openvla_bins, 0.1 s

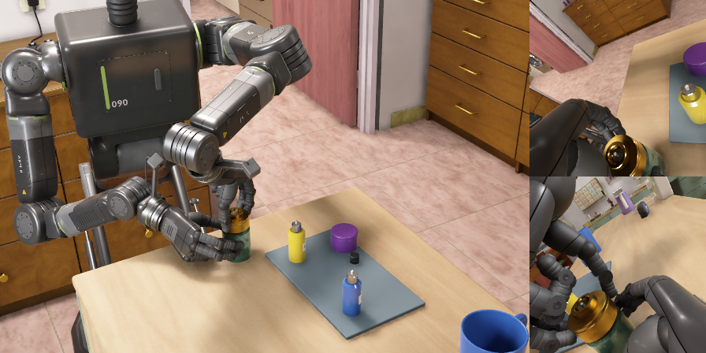R -59 118 1397, 94 19 28, 15 49 -86, 48, tips 15 13 124, 24 76 126, 6 76 125, -10 43 56, -22 42 51. L -54 73 1376, 4 86 51, -44 48 -76, 46, tips 14 -14 124, 24 -75 125, 7 -76 125, -10 -43 56, -22 -42 51. Camera 841, -4 -86 -50

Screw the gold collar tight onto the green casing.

128 128 128 128 128 128 89 128 128 128 128 128 128 128 128 128 128 128 128 128 128 128 128 128 128 127 121 124 89 128 134 129 128 125 128 128 125 128 128 128 128 128 128 128
